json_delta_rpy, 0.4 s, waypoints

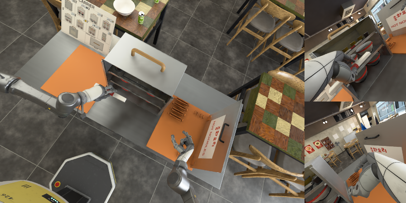R 605 -408 275, 63 62 -46, 70 -71 0, 31, tips 13 18 134, 16 84 136, 6 47 80, -11 44 71. L 618 52 210, 34 -17 -92, -84 38 -38, 24, tips 23 -69 120, 26 -119 132, 6 -99 137, -11 -43 71. Base. Camera 382 -204 1077, 37 1 -93, 44 -88 17

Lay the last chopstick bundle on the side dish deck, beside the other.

{"right": {"position": {"x": -0.2, "y": -0.3, "z": 0.3}, "thumb": {"thumb_x": -0.3, "thumb_y": 0.0, "thumb_z": 0.0}, "index": {"index_x": -0.1, "index_y": -0.2, "index_z": 0.0}, "middle": {"middle_x": -0.2, "middle_y": 0.2, "middle_z": -0.4}, "ring": {"ring_x": 0.0, "ring_y": 0.2, "ring_z": -0.4}}, "left": {"position": {"x": 29.0, "y": -116.6, "z": 59.0}, "rotation": {"roll": 0.0, "pitch": 0.3, "yaw": 0.1}, "grip": 0.09, "thumb": {"thumb_x": 0.9, "thumb_y": -3.4, "thumb_z": -2.5}, "index": {"index_x": -0.1, "index_y": 0.7, "index_z": 0.6}, "middle": {"middle_x": 0.4, "middle_y": 6.0, "middle_z": -0.3}, "ring": {"ring_x": 0.0, "ring_y": -0.7, "ring_z": -0.4}}, "base": {"forward": 0.0, "left": -0.1, "turn_left": 0.0}}
